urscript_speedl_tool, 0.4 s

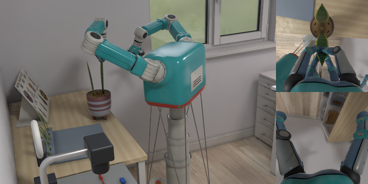R -81 663 2342, -35 93 9, -91 -37 19, 126, tips 0 -94 107, 94 0 109, 0 95 109, -95 0 109. L -243 551 2019, -6 100 -3, -94 -5 34, 1, tips 0 9 122, 8 0 122, 0 -6 122, -5 0 123. Base. Camera 920, -2 35 94, 100 5 0

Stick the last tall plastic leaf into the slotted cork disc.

speedl(in_tool([0.000, 0.000, 0.000, 0.00, 0.00, 0.00]), a=5) # right
rq_move(0) # right
set_thumb([0.000, 0.000, 0.000]) # right
set_index([0.000, 0.000, 0.000]) # right
set_middle([0.000, 0.000, 0.000]) # right
set_ring([0.000, 0.000, 0.000]) # right
speedl(in_tool([-0.003, -0.004, -0.017, 0.00, 0.00, 0.00]), a=5) # left
rq_move(255) # left
set_thumb([0.000, 0.009, 0.005]) # left
set_index([0.012, 0.000, 0.010]) # left
set_middle([0.000, -0.010, 0.010]) # left
set_ring([-0.007, 0.000, 0.012]) # left
set_base([0.000, 0.000, 0.000])
